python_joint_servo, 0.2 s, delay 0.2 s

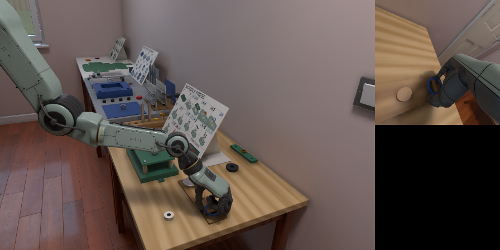R joints 35 20 61 -16 -46 27, 579 -375 787, 0 0 -100, 58 -81 0, 41, tips 20 15 148, 19 97 150, 8 53 90, -13 48 80. Torso joints 765. Base. Camera 80 -871 1397, 56 72 -40, 80 -60 3
arm.servo_j([0.606, 0.341, 1.065, -0.286, -0.808, 0.475])
arm.gripper.move(0.041)
arm.move_thumb(0.020, 0.015, 0.148)
arm.move_index(0.019, 0.097, 0.150)
arm.move_middle(0.008, 0.053, 0.090)
arm.move_ring(-0.013, 0.048, 0.080)
torso.move(0.765)
base.move(0.000, 0.000, 0.000)

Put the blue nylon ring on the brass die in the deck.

arm.servo_j([0.606, 0.339, 1.064, -0.285, -0.808, 0.474])
arm.gripper.move(0.034)
arm.move_thumb(0.020, 0.020, 0.148)
arm.move_index(0.019, 0.093, 0.150)
arm.move_middle(0.008, 0.053, 0.089)
